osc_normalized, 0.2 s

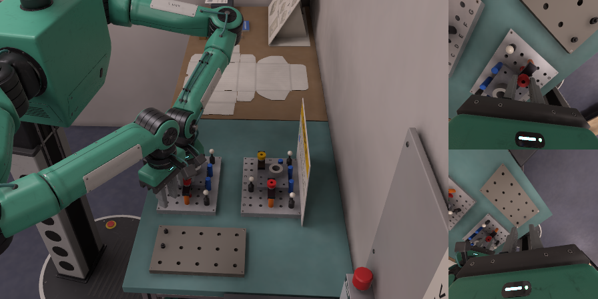R 463 -278 1105, 0 0 -100, -34 -94 0, 26. L 427 -65 950, 0 0 -100, -77 -64 0, 26. Camera 790 -939 1886, -20 72 -66, 97 24 -3

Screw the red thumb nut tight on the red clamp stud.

[0.002, 0.001, -0.001, 0.000, 0.000, 0.000, 0.53, 0.000, 0.000, 0.000, -0.006, 0.004, -0.686, 1.00]
